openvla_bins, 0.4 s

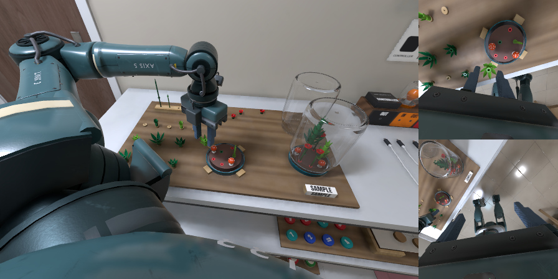R 334 -64 99, 0 72 70, 68 51 -52, 110. L -14 -5 504, 0 72 70, 77 45 -46, 37. Base. Head 47 44. Camera 1297, 0 -72 -70

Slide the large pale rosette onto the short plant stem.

128 128 128 128 128 128 255 188 123 126 128 122 122 85 128 128 128 128 128
